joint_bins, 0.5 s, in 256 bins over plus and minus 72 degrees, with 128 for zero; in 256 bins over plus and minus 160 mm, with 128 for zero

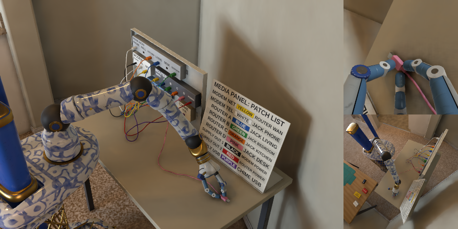R joints 39 68 -9 79 -75 29 -54, 408 -548 797, -12 -68 -72, 14 71 -69, 16, tips 0 -19 147, 13 6 146, -13 6 146. Torso joints 571. Base. Camera -570 -1078 2030, 62 50 -60, 63 -78 0

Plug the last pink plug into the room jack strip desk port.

128 128 128 128 128 128 128 0 128 128 128 118 122 123 140 123 122 128 128 128 128
